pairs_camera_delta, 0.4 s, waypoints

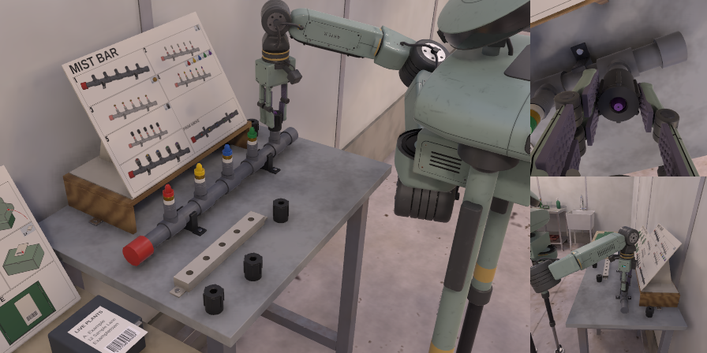R 24 -150 1518, 0 85 53, 80 -32 51, 35. Base. Camera 798, 0 -85 -53

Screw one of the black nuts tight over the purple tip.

position x=+0 y=+0 z=+0 rotation rx=-0.1 ry=+42.2 rz=+26.2 grip=-6 | base forward=+0 left=+0 turn_left=+0.0
